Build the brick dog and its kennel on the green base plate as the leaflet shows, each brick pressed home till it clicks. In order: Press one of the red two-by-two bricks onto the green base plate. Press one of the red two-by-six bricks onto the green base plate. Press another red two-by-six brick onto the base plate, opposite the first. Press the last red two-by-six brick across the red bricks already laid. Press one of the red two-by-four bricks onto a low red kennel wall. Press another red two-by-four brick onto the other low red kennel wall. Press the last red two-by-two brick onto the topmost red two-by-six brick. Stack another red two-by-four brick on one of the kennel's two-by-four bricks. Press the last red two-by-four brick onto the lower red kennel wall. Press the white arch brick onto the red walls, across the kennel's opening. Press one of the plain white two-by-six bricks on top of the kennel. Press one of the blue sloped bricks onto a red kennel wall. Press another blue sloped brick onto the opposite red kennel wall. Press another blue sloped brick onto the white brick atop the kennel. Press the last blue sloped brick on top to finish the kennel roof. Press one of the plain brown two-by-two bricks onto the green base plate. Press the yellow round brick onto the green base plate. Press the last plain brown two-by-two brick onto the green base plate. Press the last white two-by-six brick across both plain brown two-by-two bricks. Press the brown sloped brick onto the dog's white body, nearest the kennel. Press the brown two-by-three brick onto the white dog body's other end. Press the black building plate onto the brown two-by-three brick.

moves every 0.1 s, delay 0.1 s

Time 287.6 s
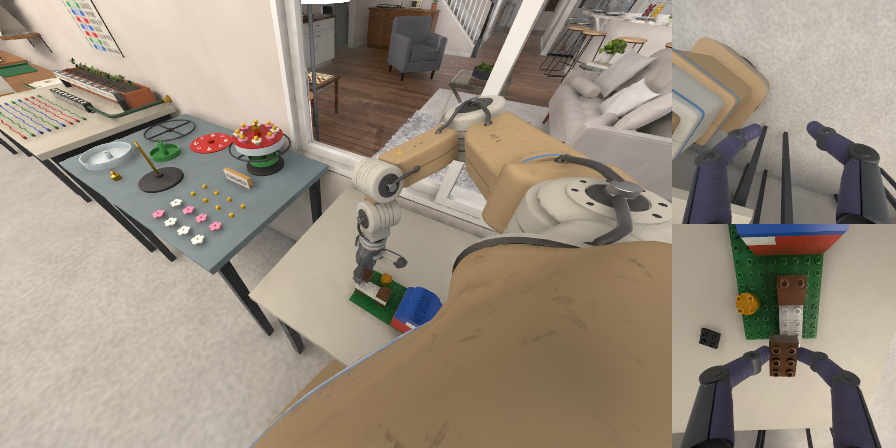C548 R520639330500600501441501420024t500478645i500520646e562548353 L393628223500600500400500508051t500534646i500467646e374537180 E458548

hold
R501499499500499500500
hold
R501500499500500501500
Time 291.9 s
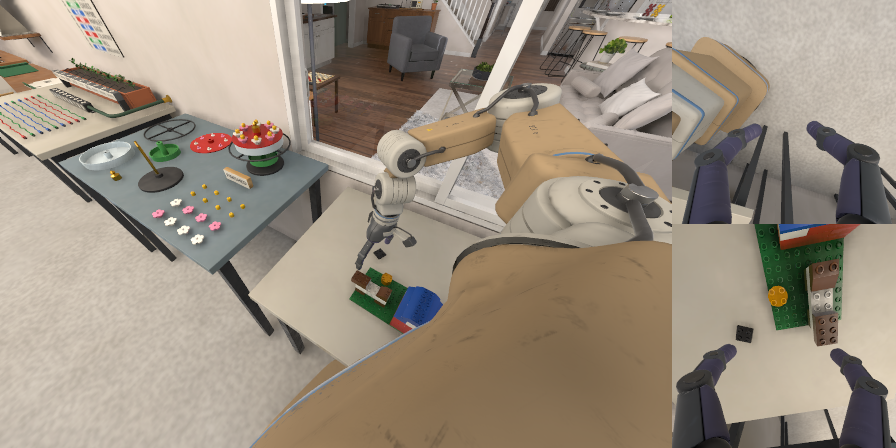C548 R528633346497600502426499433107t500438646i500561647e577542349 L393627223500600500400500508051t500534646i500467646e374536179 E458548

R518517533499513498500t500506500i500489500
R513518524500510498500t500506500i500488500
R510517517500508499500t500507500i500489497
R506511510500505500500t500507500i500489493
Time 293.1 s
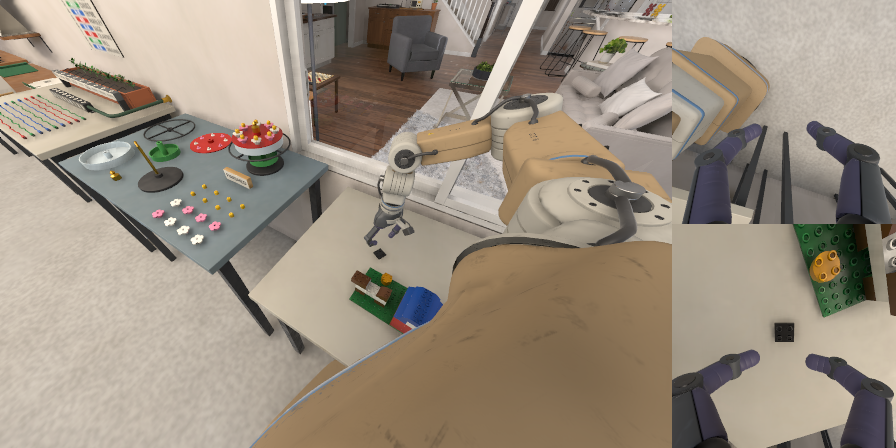C548 R536643362500600500413500451044t500468634i500529631e580545347 L393627223500600499400500508051t500534646i500467646e374536179 E458548

Rt500498496i500502500
Rt500498495
Rt500502497
Rt500504500i500492497
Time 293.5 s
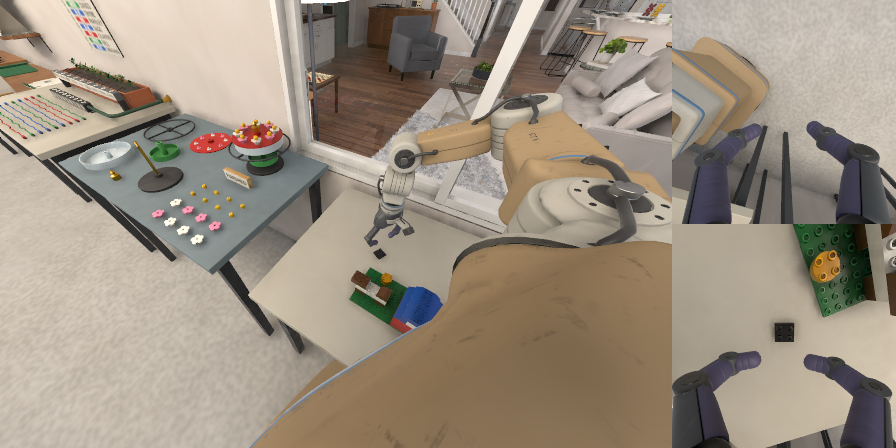C548 R536643362500600500413500451043t500469631i500528630e580545347 L393627223500600499400500508051t500534646i500467646e374536179 E458548

Rt500500501i500501500
Rt500500499
hold
Rt500500499i500502501
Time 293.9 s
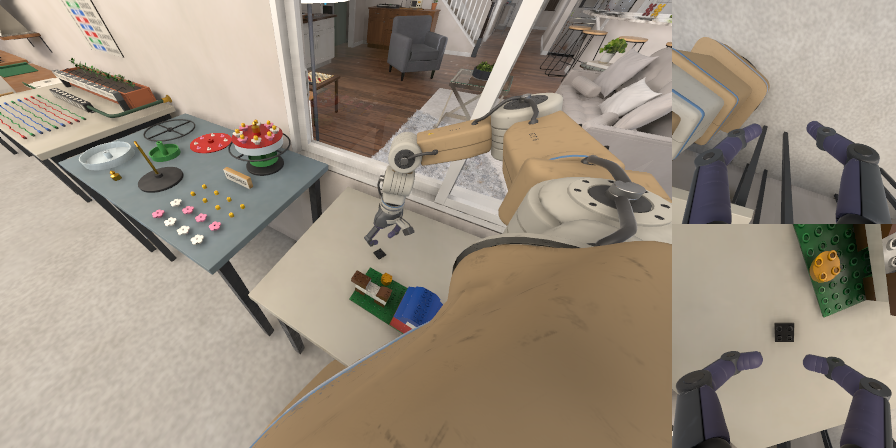C548 R536643362500600500413500451041t500470630i500528630e580545347 L393627223500600499400500508051t500534646i500467646e374536179 E458548

R500500499
R500506499
R501514498500499500500
R500522498500498500500
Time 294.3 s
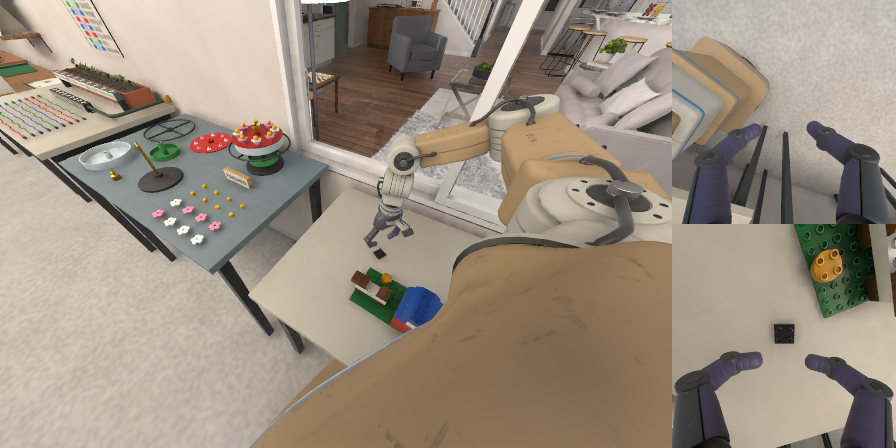C548 R536645362500600500413500450043t500470630i500529631e580546348 L393627223500600500400500508051t500534646i500467646e374536179 E458548

R500526498500498500500
R501525498500498500500
R501521497e491507502
R501516498501499500500
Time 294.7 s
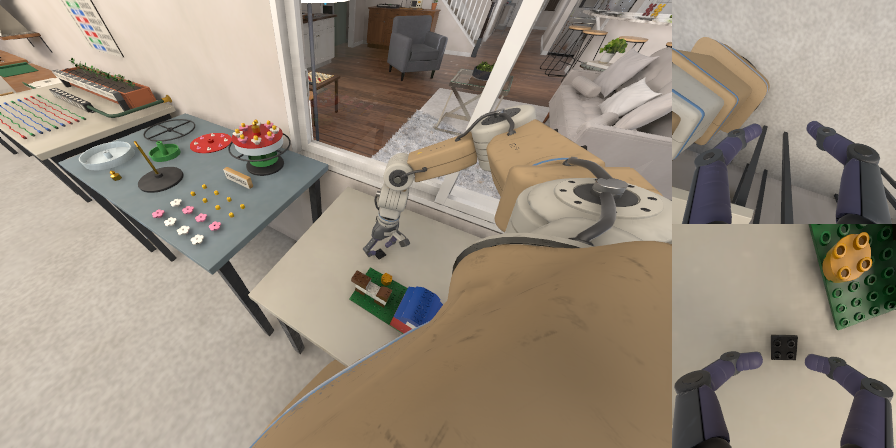C548 R537657361500600499415500448043t500470630i500529631e576551348 L393627223500600499400500508051t500534646i500467646e374536179 E458548

R501511498501499500500
R500505498
hold
Rt500506500i500496500
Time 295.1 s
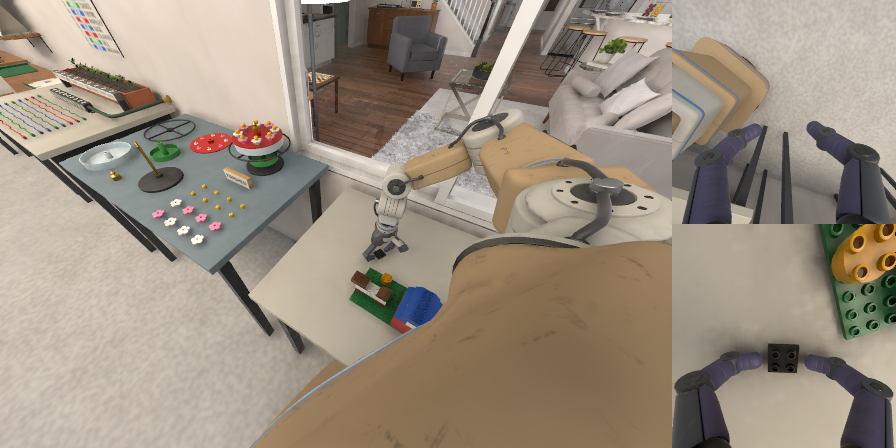C548 R537661361500600500415500447042t500470630i500529630e574553349 L393628223500600500400500508051t500534646i500467646e374536180 E458548

hold
hold
Rt500503501i500496501
Ri500496501
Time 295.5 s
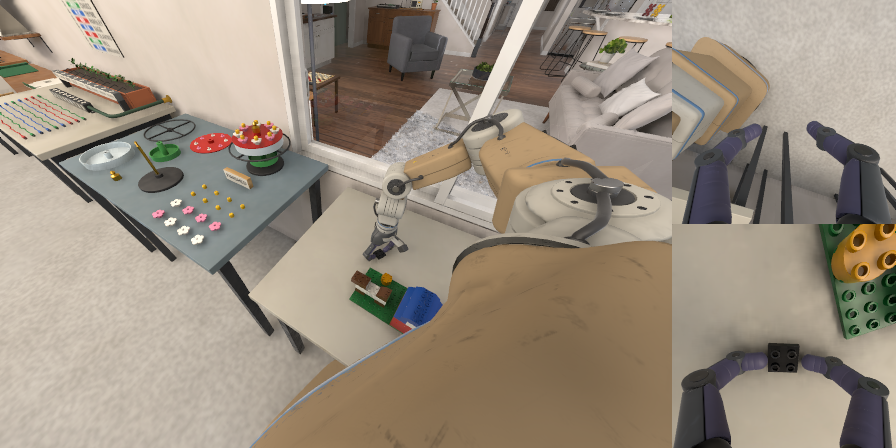C548 R536661361500600500415500447033t500475630i500525630e574553349 L393628223500600499400500508051t500534646i500467646e374536180 E458548

Ri500496501
Rt500497500i500495500
R501500499i500498500
Rt500501499i500498499
Rt500504499i500495498
R502499500t500506498i500493497
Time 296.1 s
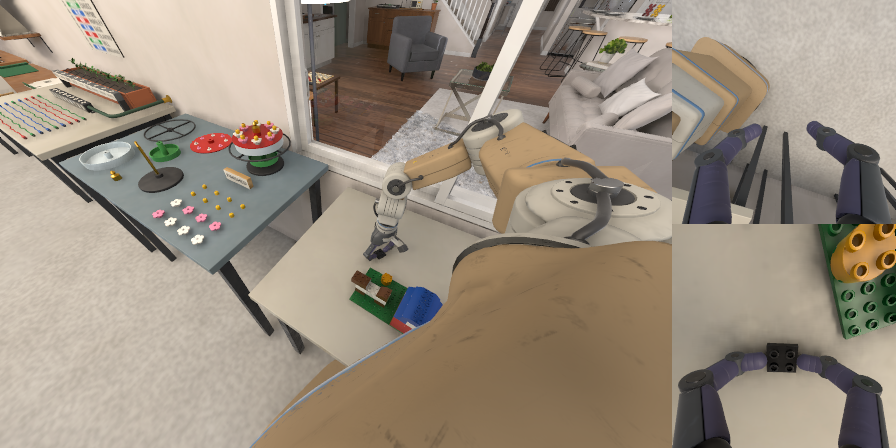C548 R536661361500600500415500447029t500475629i500521630e574553349 L393628223500600500400500508051t500534646i500467646e374536180 E458548

R501496499
R501492499t500505499i500492498
R500490499i500493498
R500489499t500506499
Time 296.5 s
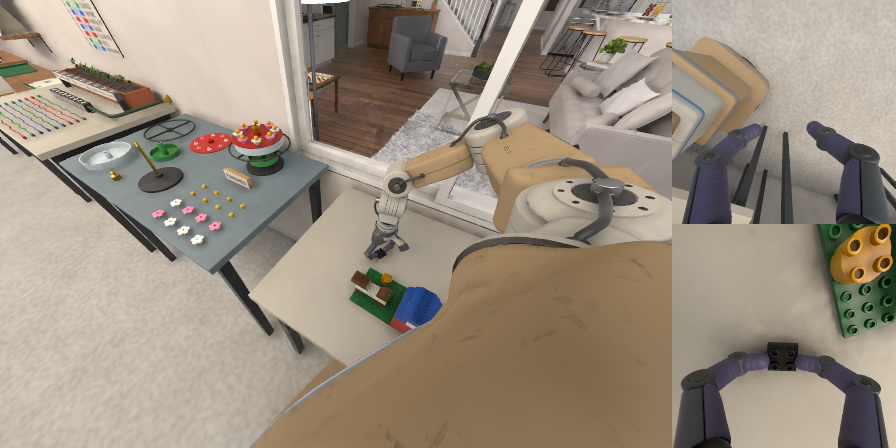C548 R537660361500600500415500447026t500477629i500519629e574552349 L393627223500600499400500508051t500534646i500467646e374536179 E458548

R501485499t500506498i500492497
R500479500
R500472499500497500500
R499467496500494500500
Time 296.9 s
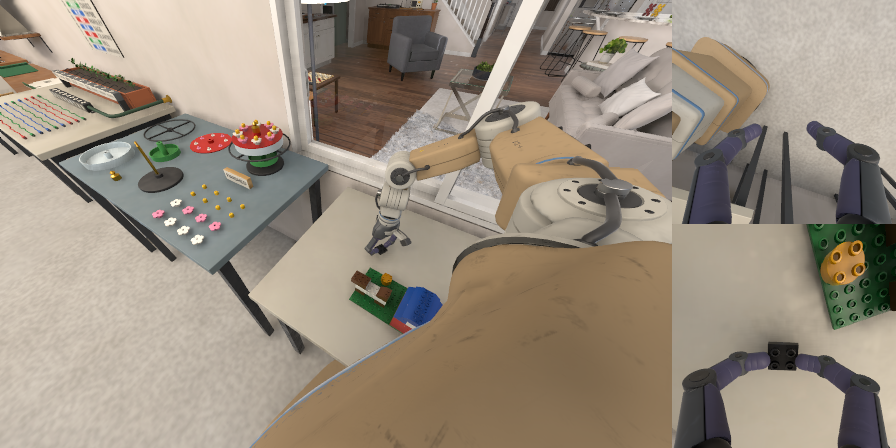C548 R536654361500600500415500447025t500478630i500519630e577549348 L393627223500600499400500508051t500534646i500467646e374536179 E458548

R492466484500490500500
R485470471499488500500
R479480462499487499500
R476490456500486499500e475499510
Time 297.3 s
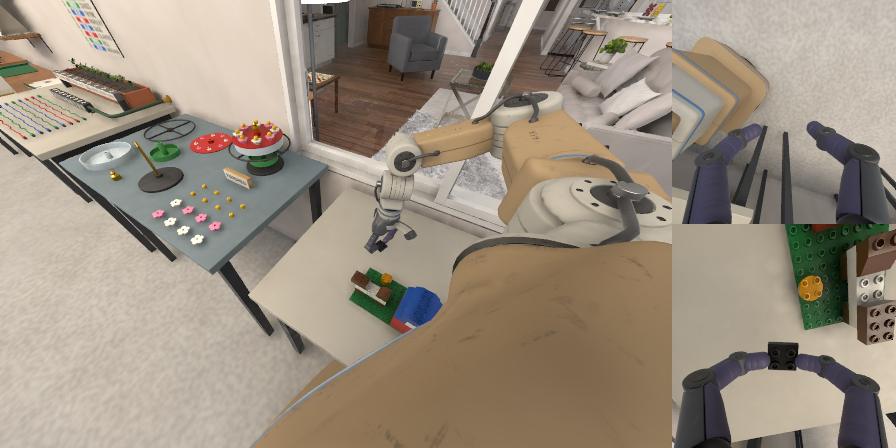C548 R532639352499600500425500434025t500478630i500519630e580545348 L393627223500600499400500508051t500534646i500467646e373536180 E458548

R477496458500488500500e470500510
R480499461499489500500
R484500468499491500500
R487501474499492500500
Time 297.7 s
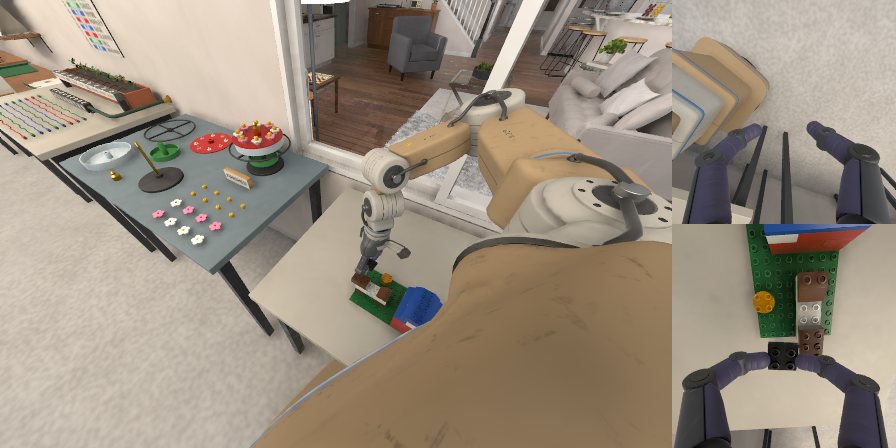C548 R522638335500600500438500422025t500478630i500519630e568545352 L393628223500600499400500508051t500534646i500467646e374537180 E458548

R492504482499494500500
R496506490499496500500
R498504495
hold
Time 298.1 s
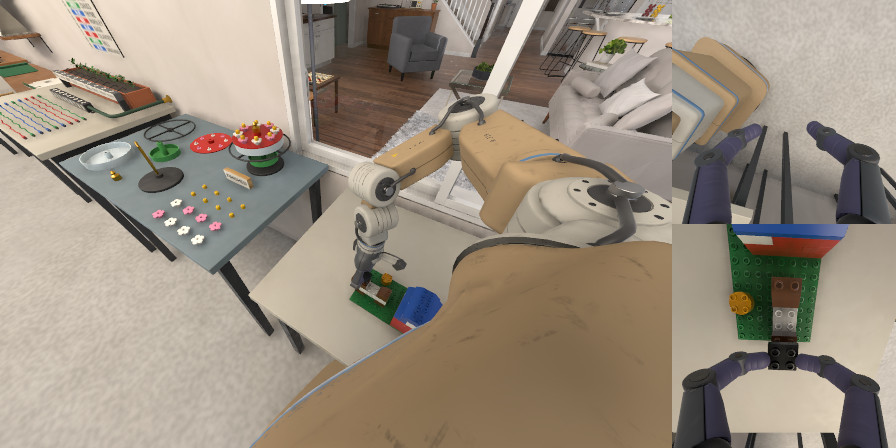C548 R519640329500600500444500417025t500478630i500519630e560548353 L393628223500600500400500508051t500534646i500467646e374537180 E458548

hold
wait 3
R502499501
hold
hold
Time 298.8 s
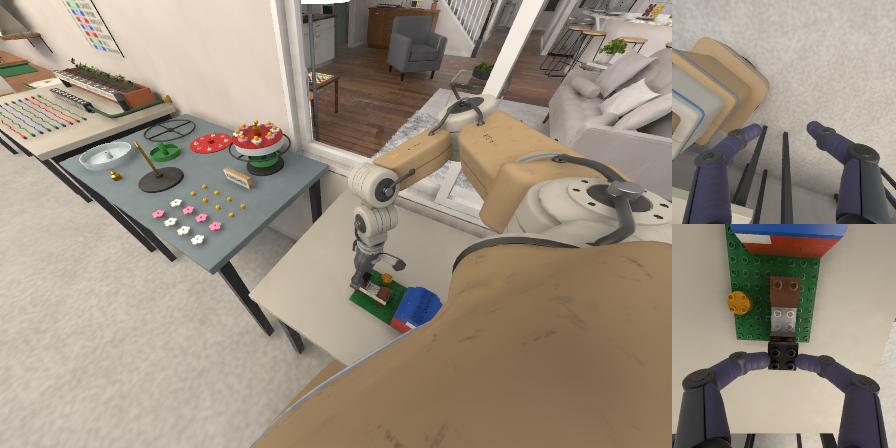C548 R519640329500600499444500417025t500478630i500519630e560548353 L393628223500600500400500508051t500534646i500467646e374537180 E458548

hold
R500502499
R500506499
R501506499501501500500
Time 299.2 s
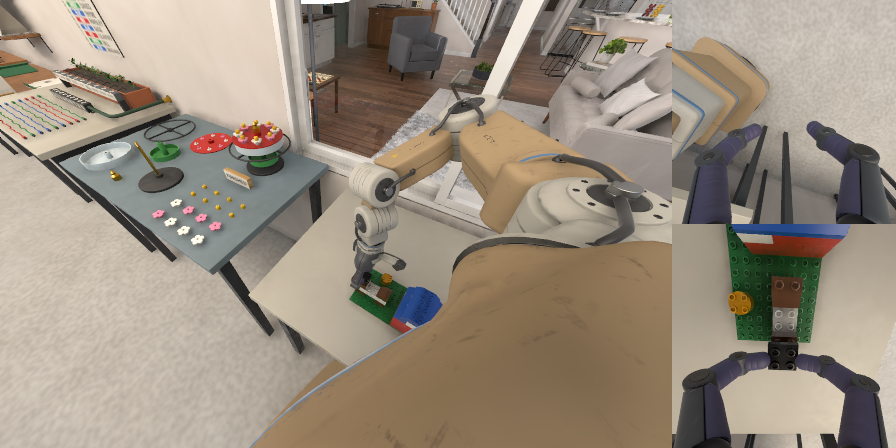C548 R519641329500600499444500417025t500478630i500519630e560548353 L393628223500600500400500508051t500534646i500467646e374537180 E458548

R501504499
R500502499
R500501499
hold
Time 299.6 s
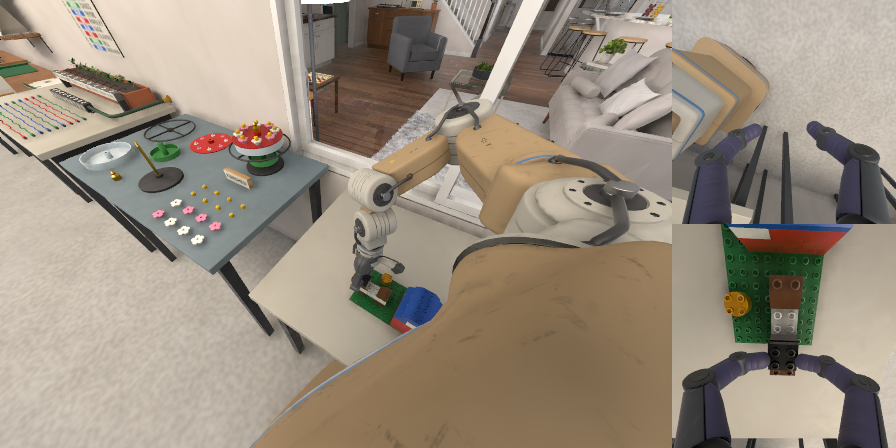C548 R519643329500600500444500417025t500478630i500519630e559550353 L393628223500600500400500508051t500534646i500467646e374537180 E458548

R501500499
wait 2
R501503499
R501507499
hold
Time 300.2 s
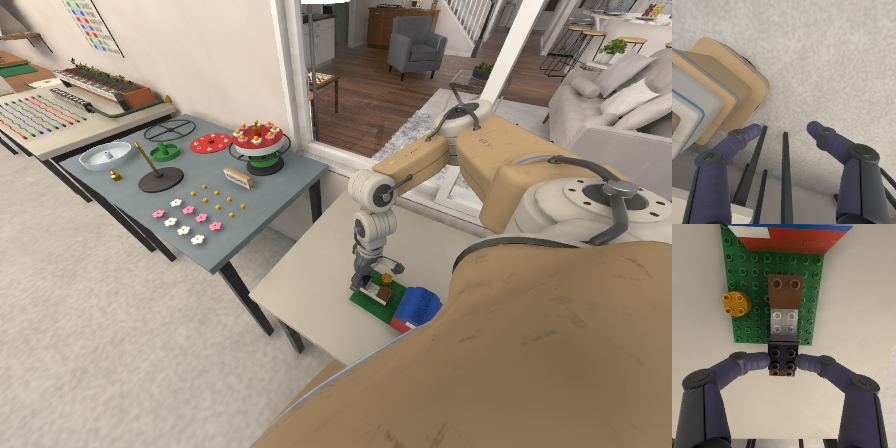C548 R519644329500600500444500417025t500477630i500519630e559550353 L393628223500600500400500508051t500534646i500467646e374537180 E458548

hold
hold
R501500499t500503499i500496499
R501498499t500499500i500499500
R501497499t500498500i500502500
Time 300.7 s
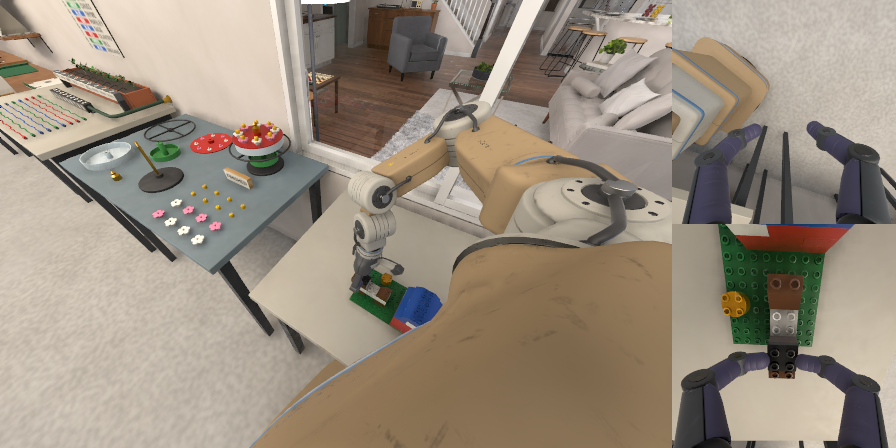C548 R519645329500600500443500418025t500477630i500519630e559551353 L393628223500600500400500508051t500534646i500467646e374537180 E458548

R501496500t500495500i500505500
R501490500t500492501i500510500
R501483499t500494500
R501475499t500497500e496478502
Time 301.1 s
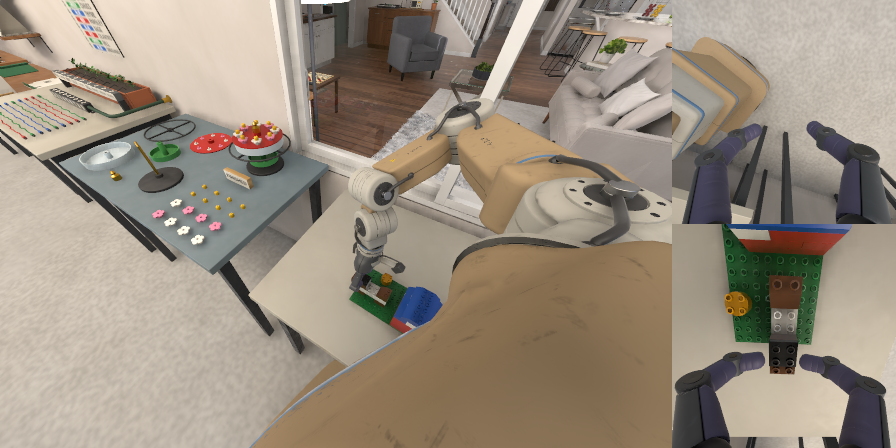C548 R519642329500600500443500418037t500471630i500525630e560550353 L393628223500600500400500508051t500534646i500467646e374537179 E458548

R500470499i500503501e497472503
R500469499e498471502
R501471499e498472499
R501475500e499474499
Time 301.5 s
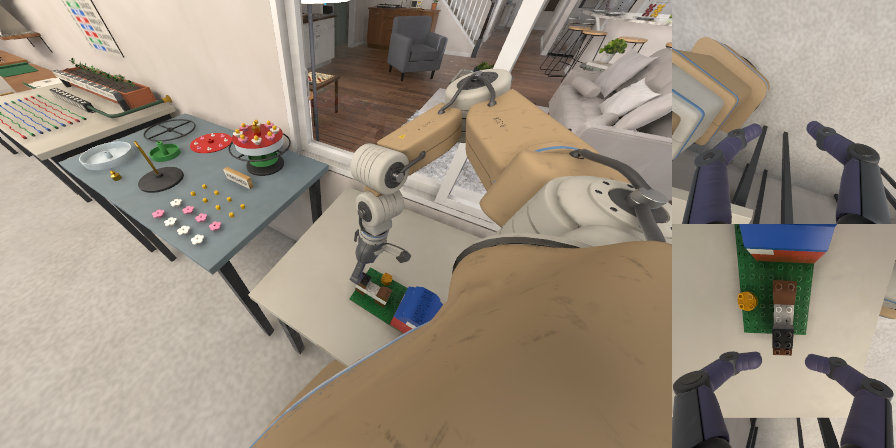C548 R519629328500600500443500418043t500469630i500529631e559539354 L393627223500600500400500508051t500534646i500467646e374536179 E458548

R501481500e498479498
R500489500e498489499
hold
R501499499
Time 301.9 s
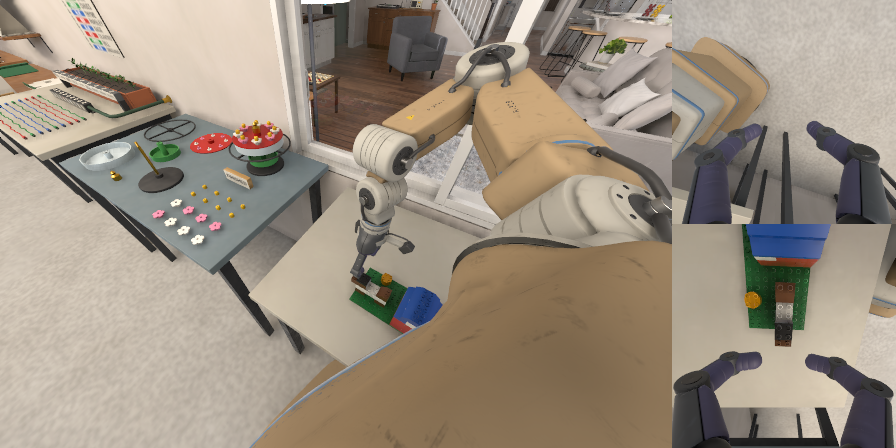C548 R519623329500600500443500418044t500469630i500530631e559530353 L393628223500600499400500508051t500534646i500467646e374537180 E458548

hold
hold
hold
hold
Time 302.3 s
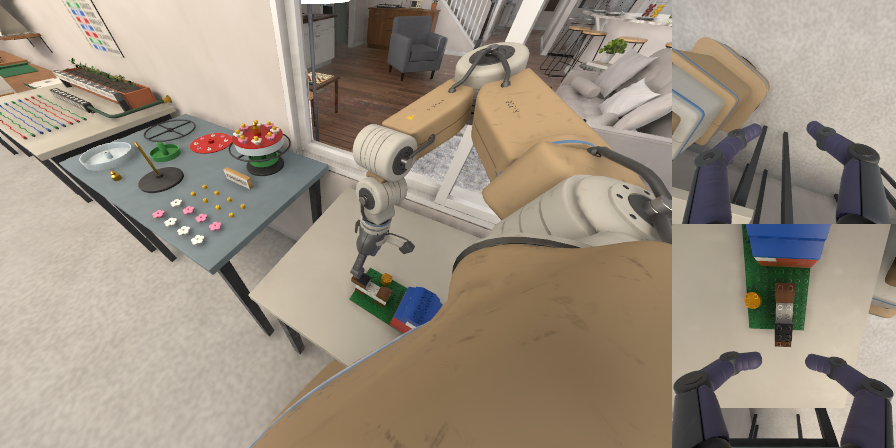C548 R519623329500600500443500418044t500469630i500530631e559530353 L393628223500600500400500508051t500534646i500467646e374537180 E458548

hold
hold
hold
hold
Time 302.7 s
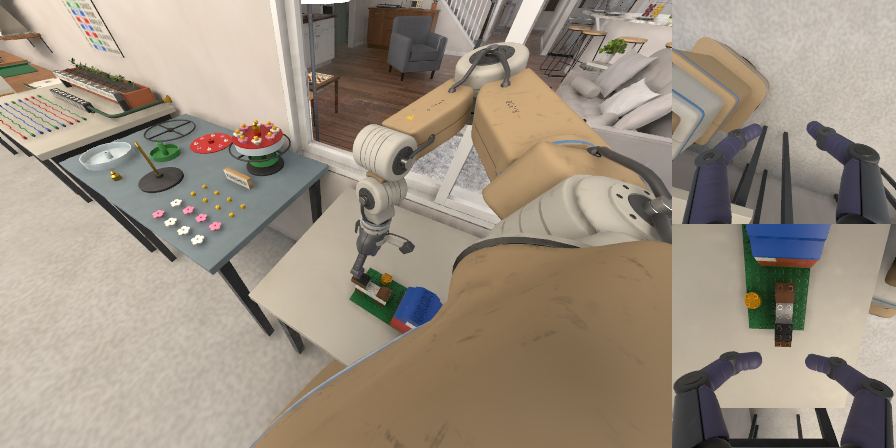C548 R519623329500600500443500418044t500469630i500530631e559530353 L393628223500600500400500508051t500534646i500467646e374537180 E458548

done
